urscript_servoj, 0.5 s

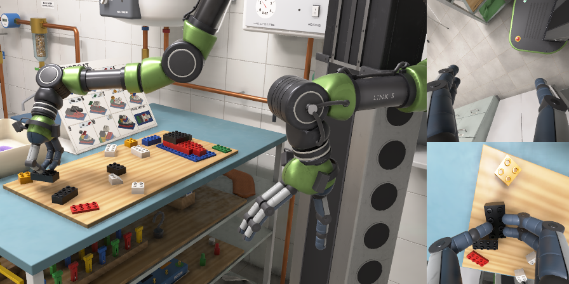R joints 20 17 66 40 -79 92, 573 -323 61, 1 0 -100, -47 -88 0, 15, tips 0 -17 129, 12 15 131, -12 15 131. L joints 1 -50 136 0 -109 -1, 149 222 140, 28 0 -96, -96 0 -28, 126, tips 0 75 145, 12 -74 147, -12 -74 147. Torso joints 724. Base. Camera 469 819 529, -28 -90 -32, -96 28 5
servoj([0.3456, 0.3045, 1.1556, 0.7046, -1.3833, 1.6056]) # right
rq_move(226) # right
set_thumb([0.000, -0.017, 0.129]) # right
set_index([0.012, 0.015, 0.131]) # right
set_middle([-0.012, 0.015, 0.131]) # right
servoj([0.0145, -0.8776, 2.3730, -0.0070, -1.9110, -0.0159]) # left
rq_move(0) # left
set_thumb([0.000, 0.075, 0.145]) # left
set_index([0.012, -0.074, 0.147]) # left
set_middle([-0.012, -0.074, 0.147]) # left
set_torso([0.724])
set_base([0.000, 0.000, 0.0000])

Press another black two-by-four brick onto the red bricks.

servoj([0.5461, 0.0025, 1.6097, 0.4509, -1.8662, 0.6584]) # right
rq_move(255) # right
set_thumb([0.000, -0.008, 0.125]) # right
set_index([0.012, 0.008, 0.127]) # right
set_middle([-0.012, 0.007, 0.127]) # right
servoj([0.0172, -0.8778, 2.3727, -0.0080, -1.9103, -0.0189]) # left
